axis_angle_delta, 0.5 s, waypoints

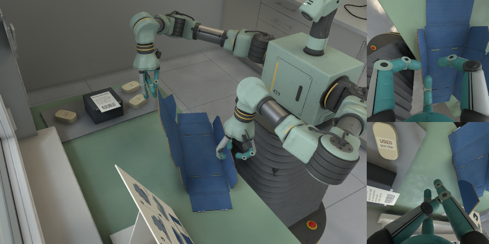R 501 -300 137, 6 20 -98, -8 98 20, 33, tips 0 34 130, 16 15 157, -16 8 155. L 404 79 89, 14 -4 -99, 99 6 14, 36, tips 0 30 138, 20 -12 131, -21 -12 131. Base. Camera 955 639 839, -43 -65 -63, -85 52 4

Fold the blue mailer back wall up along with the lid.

right position: 0.0 0.0 0.0; gripper: 3.3; thumb: 0.0 0.0 0.0; index: 0.0 0.0 0.0; middle: 0.0 0.0 0.0
left position: -3.9 -4.3 -4.6; rotation: 0.06 -0.15 -0.99 27.8; gripper: 3.9; thumb: 0.0 -0.3 -0.5; index: 0.4 -0.2 0.2; middle: -0.3 -0.2 0.2
base: 0.0 0.0 0.0
